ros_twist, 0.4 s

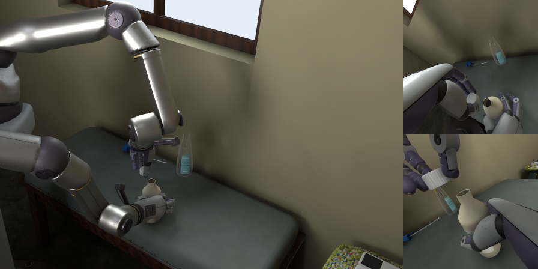R 439 302 54, -42 73 -54, 86 50 0, 55, tips 23 33 138, 26 92 141, 5 116 138, -18 116 134. L 434 276 199, 0 0 -100, 50 -87 0, 21, tips 16 -32 137, 24 -69 138, 5 -70 138, -13 -65 134. Camera 832 -688 989, -19 82 -53, 96 27 7

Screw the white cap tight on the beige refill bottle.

right_twist: {linear: {x: 0.000, y: 0.000, z: 0.000}, angular: {x: 0.00, y: 0.00, z: 0.00}}
right_gripper: {position: 0.035}
right_thumb: {thumb_x: -0.003, thumb_y: 0.019, thumb_z: -0.008}
right_index: {index_x: -0.002, index_y: -0.016, index_z: -0.004}
right_middle: {middle_x: 0.000, middle_y: 0.000, middle_z: 0.000}
right_ring: {ring_x: 0.000, ring_y: 0.000, ring_z: 0.000}
left_twist: {linear: {x: 0.000, y: 0.000, z: 0.000}, angular: {x: 0.00, y: 0.00, z: 0.00}}
left_gripper: {position: 0.007}
left_thumb: {thumb_x: 0.000, thumb_y: 0.000, thumb_z: 0.000}
left_index: {index_x: 0.000, index_y: 0.000, index_z: 0.000}
left_middle: {middle_x: 0.000, middle_y: 0.000, middle_z: 0.000}
left_ring: {ring_x: 0.000, ring_y: 0.000, ring_z: 0.000}
